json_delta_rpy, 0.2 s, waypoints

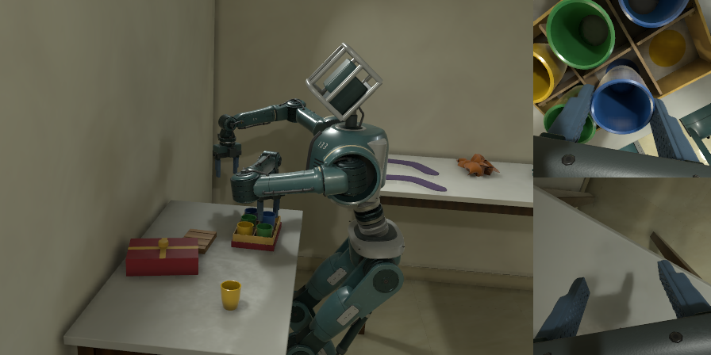R 459 -383 142, -1 0 -100, -79 -61 1, 71. L 285 -71 87, 0 0 -100, -79 -61 0, 57. Base. Camera 298 1765 829, 0 -95 -31, -100 -1 5

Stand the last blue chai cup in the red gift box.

{"left": {"position": {"x": 0.0, "y": 0.0, "z": -17.0}, "rotation": {"roll": 0.1, "pitch": 0.0, "yaw": 0.0}, "grip": 0.45}, "base": {"forward": -0.2, "left": 0.0, "turn_left": 0.0}}
